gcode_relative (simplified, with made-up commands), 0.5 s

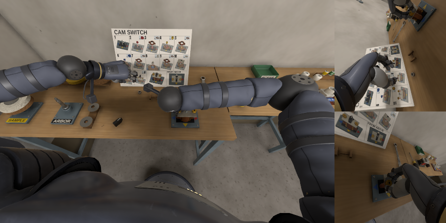R 432 38 941, 0 0 -100, 93 -36 0, 11, tips 17 35 123, 26 61 125, 5 59 124, -10 43 55, -22 42 51. L 498 299 1013, 57 10 -82, -40 90 -16, 29, tips 15 -24 125, 24 -68 125, 7 -69 125, -10 -40 66, -21 -39 59. Head 14 56. Camera 119 17 1394, 54 13 -83, 24 -97 0

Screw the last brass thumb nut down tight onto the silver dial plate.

T1 G91 G1 X0.3 Y-1.3 Z5.0 A0.1 B-0.2 C3.5 S3.3
T1 M100 (thumb) -9.3 -31.1 15.0
T1 M100 (index) 5.6 20.6 9.0
T1 M100 (middle) -0.3 9.1 4.3
T2 G91 G1 X0.0 Y-0.1 Z0.0 A0.0 B0.0 C0.0 S29.3
